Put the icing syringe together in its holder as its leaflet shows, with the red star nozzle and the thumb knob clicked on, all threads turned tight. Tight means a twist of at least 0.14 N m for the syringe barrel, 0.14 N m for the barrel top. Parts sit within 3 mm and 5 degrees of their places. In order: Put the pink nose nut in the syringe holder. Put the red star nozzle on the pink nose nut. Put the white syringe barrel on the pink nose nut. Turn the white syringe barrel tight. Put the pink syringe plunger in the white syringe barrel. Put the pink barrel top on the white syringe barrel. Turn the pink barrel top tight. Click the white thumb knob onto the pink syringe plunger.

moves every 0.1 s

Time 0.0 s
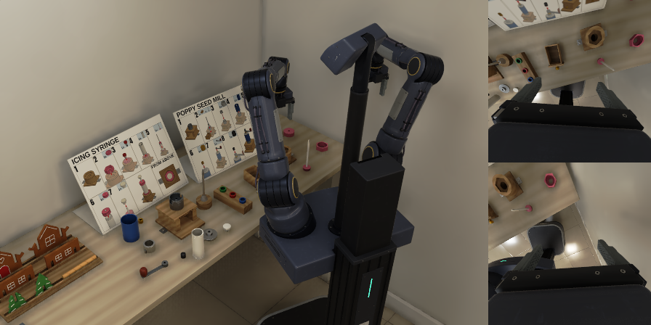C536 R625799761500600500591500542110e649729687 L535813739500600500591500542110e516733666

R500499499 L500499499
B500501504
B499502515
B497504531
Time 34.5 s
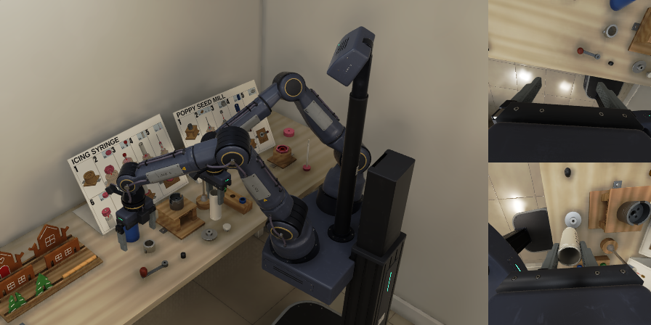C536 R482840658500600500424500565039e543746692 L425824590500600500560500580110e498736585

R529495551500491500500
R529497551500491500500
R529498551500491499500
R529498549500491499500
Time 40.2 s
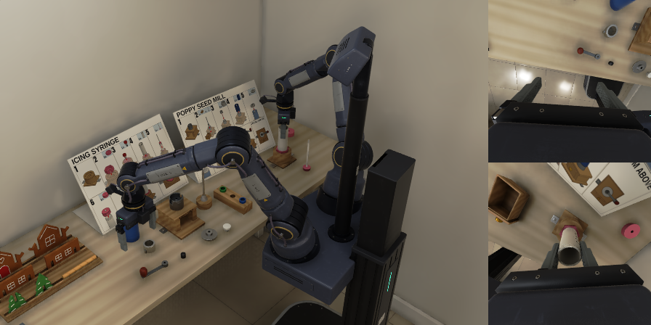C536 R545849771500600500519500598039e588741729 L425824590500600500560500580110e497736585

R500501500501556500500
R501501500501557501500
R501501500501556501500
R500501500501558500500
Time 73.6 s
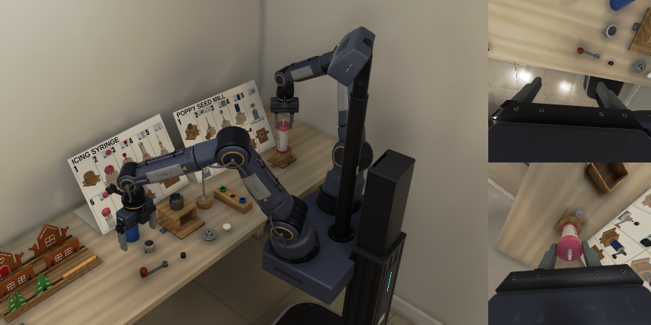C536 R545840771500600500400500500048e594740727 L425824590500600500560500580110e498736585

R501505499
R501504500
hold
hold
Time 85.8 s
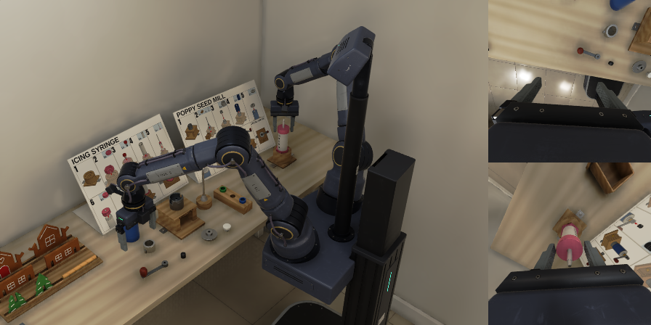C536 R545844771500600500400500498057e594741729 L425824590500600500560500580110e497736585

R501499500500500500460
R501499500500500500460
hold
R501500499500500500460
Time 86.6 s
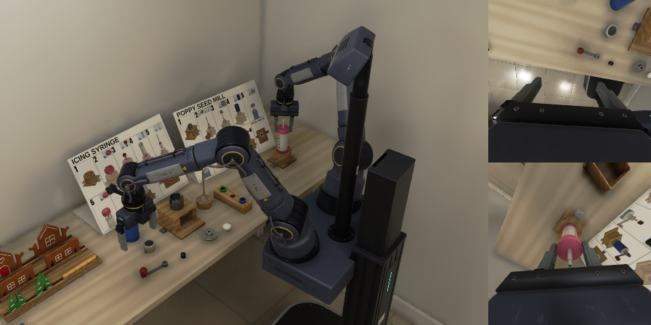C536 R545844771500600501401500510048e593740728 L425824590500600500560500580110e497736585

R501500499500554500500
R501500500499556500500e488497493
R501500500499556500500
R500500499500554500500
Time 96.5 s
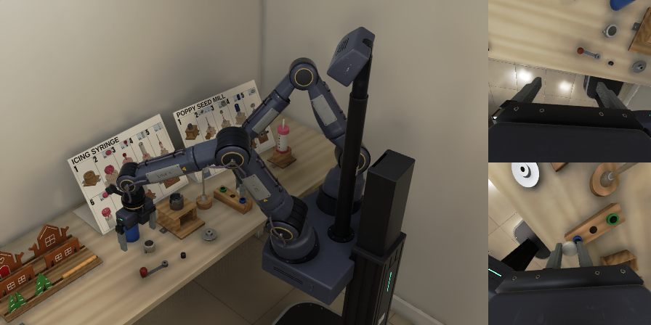C536 R503855689500600500469500595028e555739699 L425824590500600500560500580110e498736585

R524480545500515500500
R524480545500515500500
R524479545500515499500e530490509
R524480545501515499500e529491507
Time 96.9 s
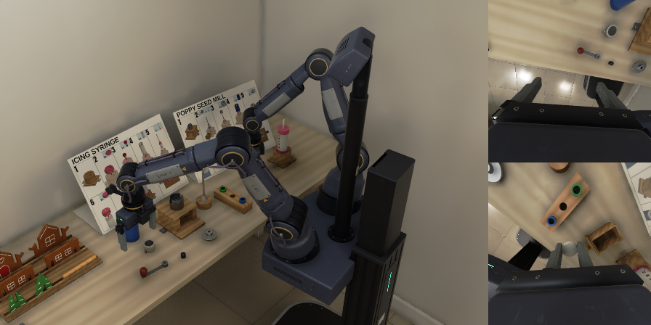C536 R513847708500600500491500600028e570734706 L425824590500600500560500580110e498736585

R523480544501515500500
R523480544500515500500
R523480544500514500500
R523480545500514500500
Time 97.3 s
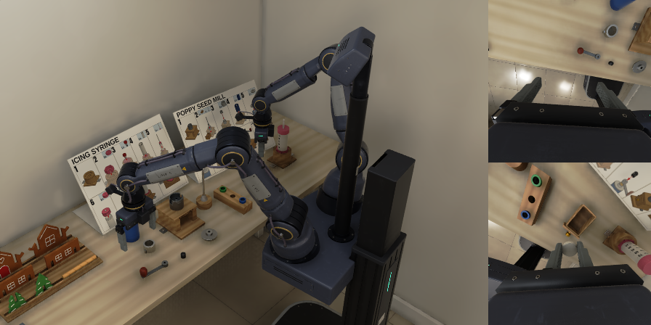C536 R523839727500600500513500599028e582732709 L425824590500600500560500580110e498736585

R523480544501515500500
R523480544501515499500
R524480544500515500500
R524480545500515500500
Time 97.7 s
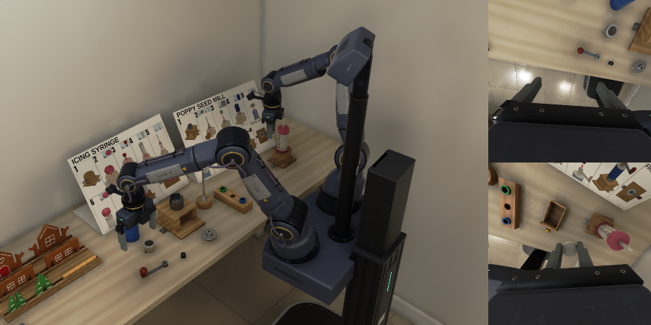C536 R532830746500600500534500594028e590731711 L425824590500600500560500580110e498736585

R524480545500515500500
R524482546501515499500
R522486543501514500500
R518498535500513500500
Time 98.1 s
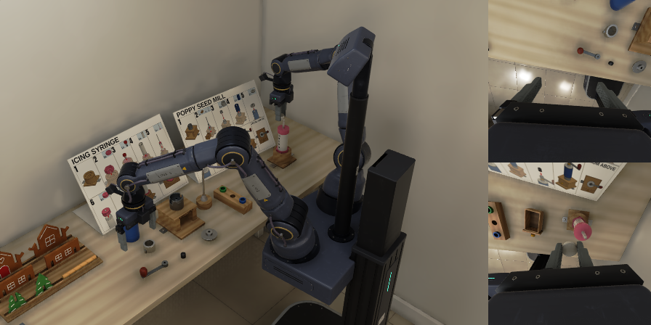C536 R542823765500600500553500585028e592732714 L425824590500600500560500580110e498736585

R514510524500510500500
R507510511
hold
R501500499
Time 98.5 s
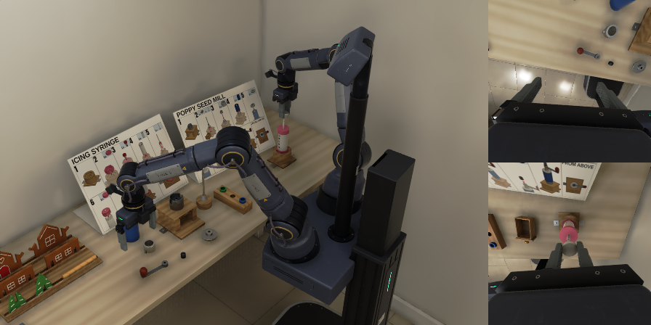C536 R545826771500600500561500579028e590734716 L425824590500600500560500580110e498736585

hold
hold
R501499500
R501500500
R500503499
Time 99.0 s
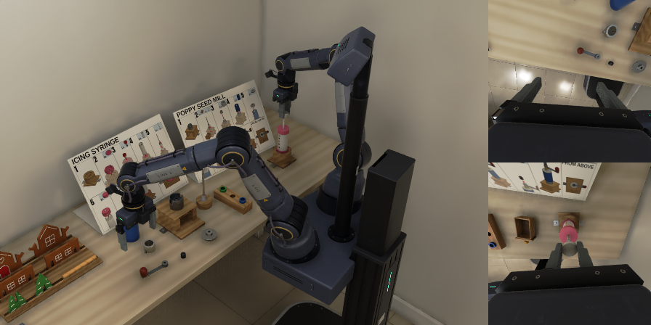C536 R545826772500600500561500580028e590734716 L425824590500600500560500580110e498736585

R500505499
R500505499
R501505499
R501505499
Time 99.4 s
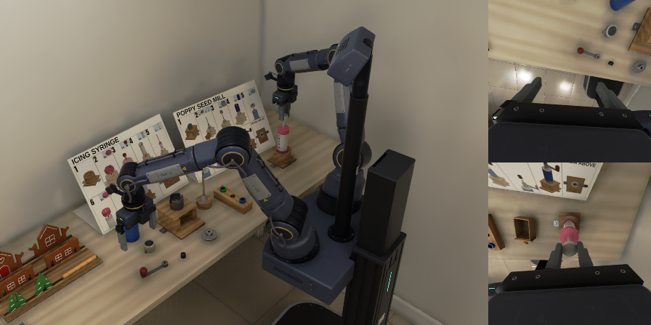C536 R545829771500600500561500580028e589734717 L425824590500600500560500580110e498736585

R501505500
R501504500
R501503500
hold
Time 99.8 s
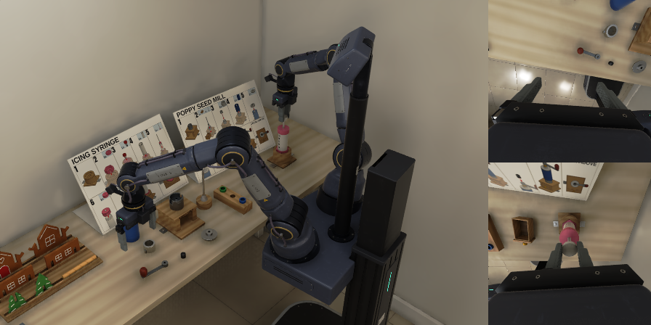C536 R545830771500600500561500580028e588734717 L425824590500600500560500580110e498736585

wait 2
R501503499
R501506499
R501508499
R502510500
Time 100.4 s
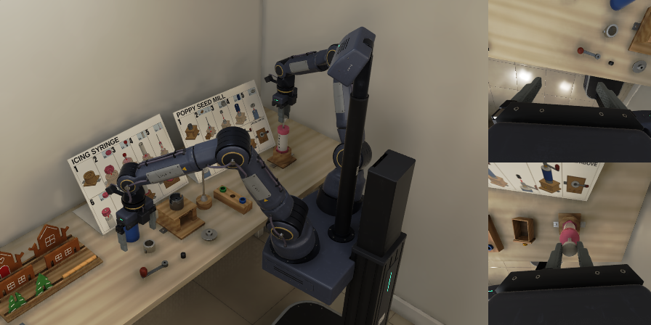C536 R545831771500600501561500580028e588735718 L425824590500600500560500580110e497736585

R502510500
R502509500
R502506500
R502503500
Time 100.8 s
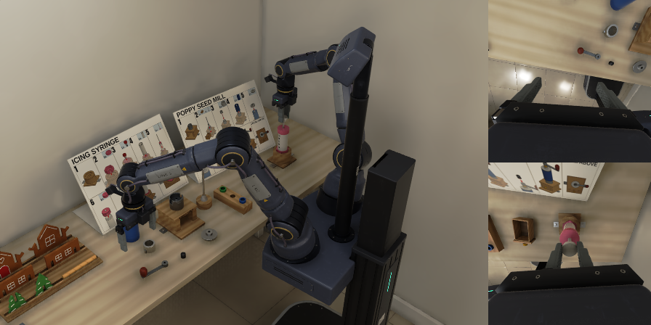C536 R545831771500600500561500580028e588735718 L425824590500600500560500580110e497736585

R502501499
R502499499
hold
hold
hold
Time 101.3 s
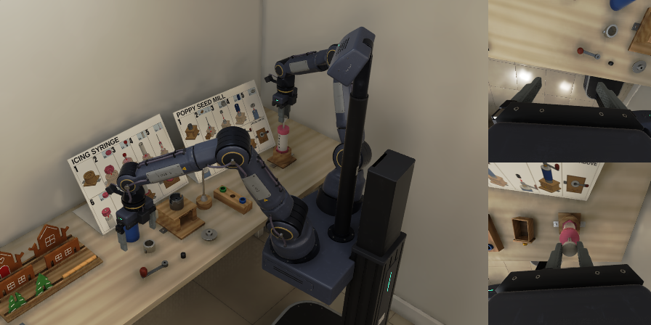C536 R545831771500600500561500580028e588735718 L425824590500600500560500580110e498736585

R501499500500501500515
hold
hold
hold
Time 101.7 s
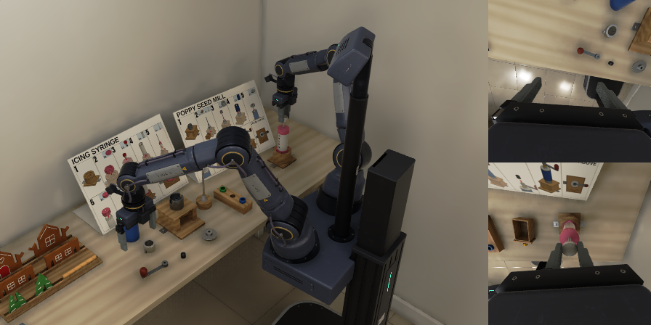C536 R545831771500600500561500579036e588735718 L425824590500600500560500580110e498736585

hold
hold
R502492499
R502478498
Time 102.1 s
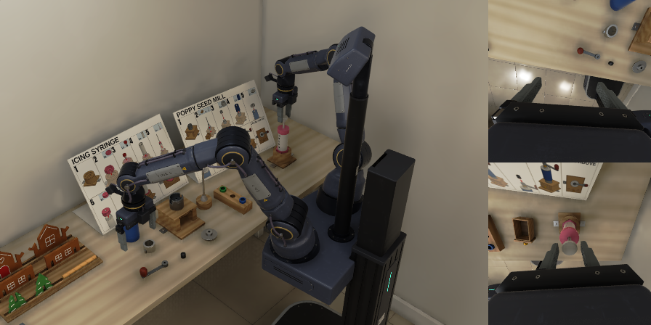C536 R545828771500600500561500579043e589734717 L425824590500600500560500580110e498736585

R506468491500500500537
R512468480
R518473471
R521479466
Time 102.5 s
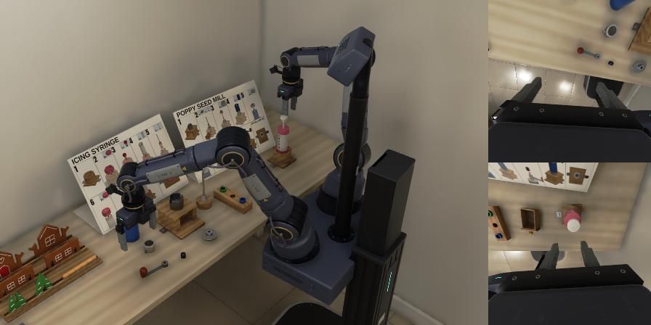C536 R550816762500600500561500579048e599730710 L425824590500600500560500580110e498736585

R520484466
R517489472
R512493482
R506497491
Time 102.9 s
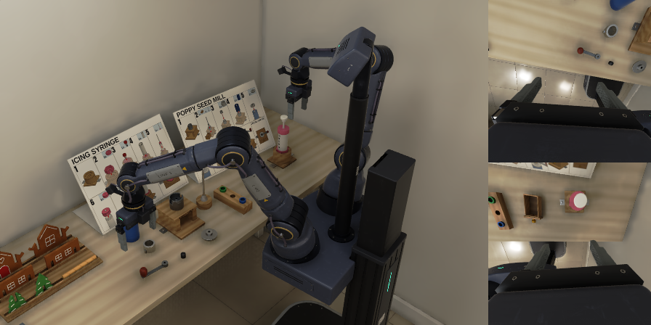C536 R556812752500600500561500579080e612729703 L425824590500600500560500580110e497736585

R502499497
hold
hold
hold
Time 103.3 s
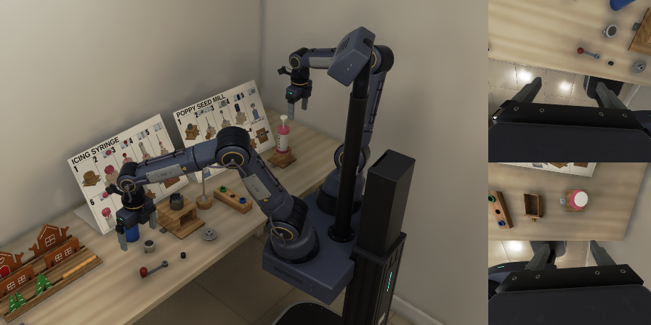C536 R556812752500600500561500579080e613729703 L425824590500600500560500580110e497736585

hold
hold
hold
hold
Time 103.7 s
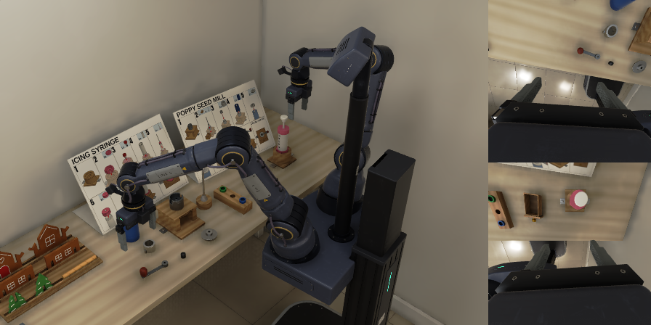C536 R556812752500600500561500579080e613729703 L425824590500600500560500580110e497736585

done
